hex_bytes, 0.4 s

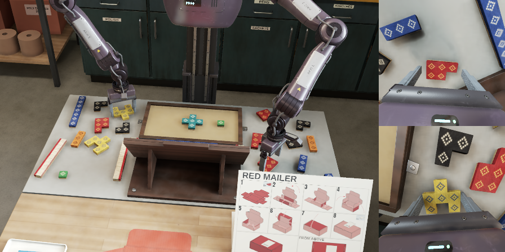R -265 1200 1494, 0 100 0, -93 0 -36, 89. L 337 1171 1175, 0 100 0, -65 0 -76, 101. Base. Camera 1204, 2 65 76, 100 -2 0

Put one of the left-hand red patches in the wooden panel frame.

8697566888047FE7673BF800800800800800800140800800800
